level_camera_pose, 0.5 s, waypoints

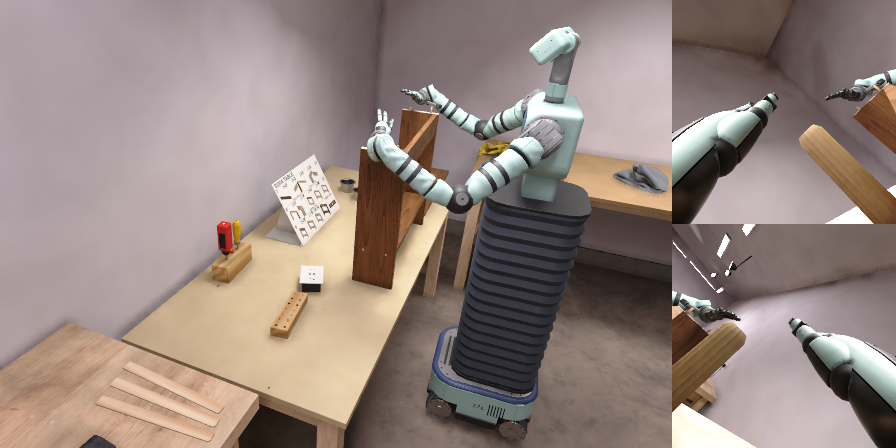R 321 504 1986, -53 60 -61, -39 -80 -45, 24, tips 46 87 63, 22 118 84, 4 129 86. L 175 503 1587, 2 60 80, -1 80 -60, 25, tips 46 -87 62, 23 -120 81, 3 -129 86. Base. Camera 1787, 2 47 88, 100 -4 0
R580626746447560439461420455024t500500500i500500500m500500500 L544626647502560580499580440025t500500500i500500500m500500500 B500500500

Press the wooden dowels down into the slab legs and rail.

R595628741448561440460421454024t499500500i500502497 L558628641502562579499579438025
